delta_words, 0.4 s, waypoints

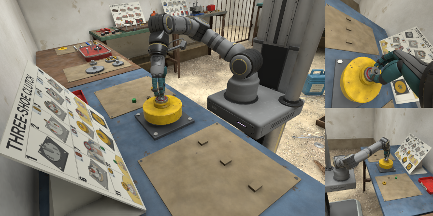R -27 291 555, 2 100 -2, -25 -2 -97, 23, tips 13 20 104, 20 56 105, 5 57 105. Base. Camera 405, -4 54 84, 100 8 0

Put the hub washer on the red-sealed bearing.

R down 14 close 15t501510498i499494498m500496499
